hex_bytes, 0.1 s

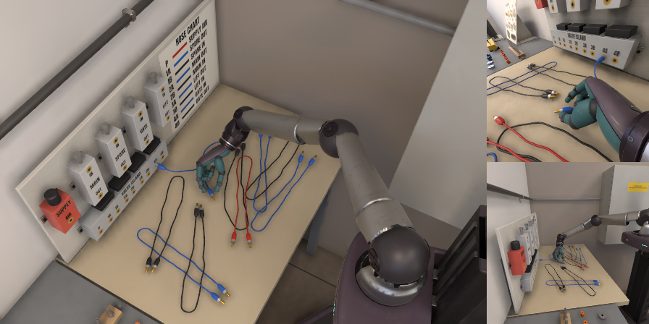R -103 1254 828, 3 71 -70, -100 0 -4, 12, tips 15 28 124, 15 66 126, 7 44 74, -10 40 66, -21 39 60. Base. Camera 1280, 0 80 59, 100 0 0

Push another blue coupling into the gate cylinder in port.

7E87FA8228138087ECE0F800800800800800800800800800800800800800800800800800800
